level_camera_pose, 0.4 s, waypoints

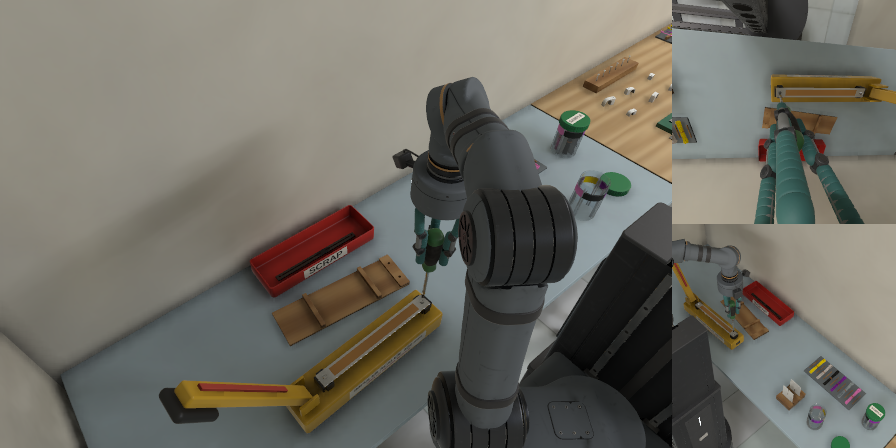R 145 685 532, -1 100 0, -12 0 -99, 31. Base. Camera 924, -3 75 66, 100 4 0
R536671383499600500488500401031 B500500500

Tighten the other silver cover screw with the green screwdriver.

R533671381499600500515500401020
